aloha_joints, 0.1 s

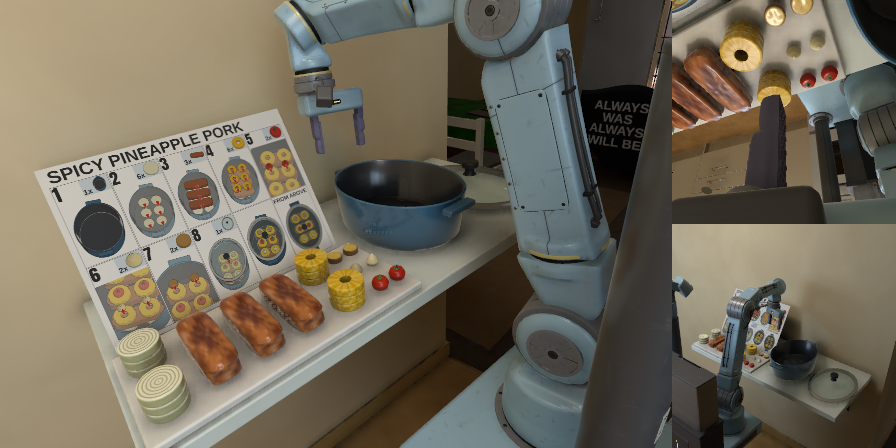R joints -10 10 0 86 -31 109 -13, 465 83 221, -12 6 -99, -23 -97 -3, 66. Torso joints 354. Camera -124 479 432, 73 -50 -46, -61 -79 -11
[-0.173, 0.173, -0.008, 1.509, -0.535, 1.907, -0.225, 0.92, 0.354]

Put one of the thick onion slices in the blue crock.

[-0.250, 0.170, 0.027, 1.548, -0.479, 1.879, -0.035, 0.92, 0.354]
